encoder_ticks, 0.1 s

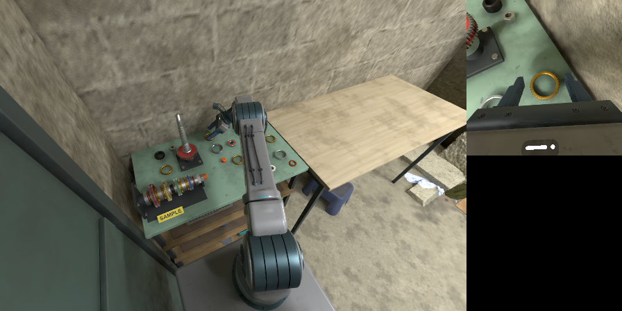R joints 19 73 -3 53 55 66 63, 757 -96 36, 28 66 -70, 92 -39 0, 70. Torso joints 519. Camera -5 117 748, 60 -28 -76, -42 -91 0
2269,2874,2010,2654,2675,2795,2768,70,519

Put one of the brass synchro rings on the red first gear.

2268,2895,2014,2641,2677,2786,2763,70,519
